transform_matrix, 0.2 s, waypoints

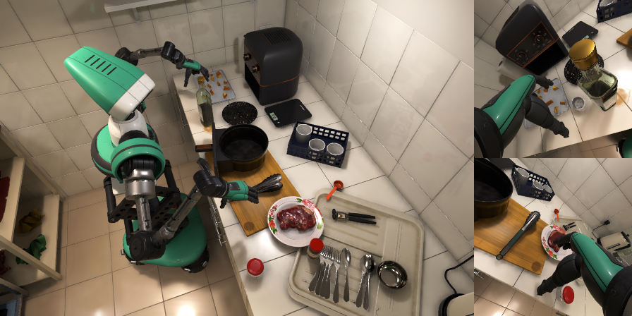R 345 -466 199, 1 1 -100, 100 0 1, 96, tips 15 -12 123, 21 106 124, 4 106 125, -13 107 122, -28 104 102. L 406 267 205, 0 0 -100, -100 -4 0, 96, tips 15 12 123, 23 -106 124, 6 -106 125, -10 -40 66, -21 -39 60. Base. Camera 171 -998 1123, 20 60 -77, 93 -36 -4
right matrix: 0.000 1.000 0.012 0.345 1.000 0.000 0.006 -0.466 0.006 0.012 -1.000 0.199; gripper: 0.096; thumb: 0.015 -0.012 0.123; index: 0.021 0.106 0.124; middle: 0.004 0.106 0.125; ring: -0.013 0.107 0.122; little: -0.028 0.104 0.102
left matrix: 0.043 -0.999 -0.003 0.406 -0.999 -0.043 -0.001 0.267 0.001 0.003 -1.000 0.205; gripper: 0.096; thumb: 0.015 0.012 0.123; index: 0.023 -0.106 0.124; middle: 0.006 -0.106 0.125; ring: -0.010 -0.040 0.066; little: -0.021 -0.039 0.060
base: 0.000 0.000 0.000

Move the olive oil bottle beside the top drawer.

right matrix: -0.012 0.996 0.090 0.366 0.997 0.005 0.077 -0.451 0.077 0.090 -0.993 0.212
left matrix: 0.043 -0.999 -0.003 0.405 -0.999 -0.043 -0.001 0.266 0.001 0.003 -1.000 0.205
base: 0.000 0.001 0.000
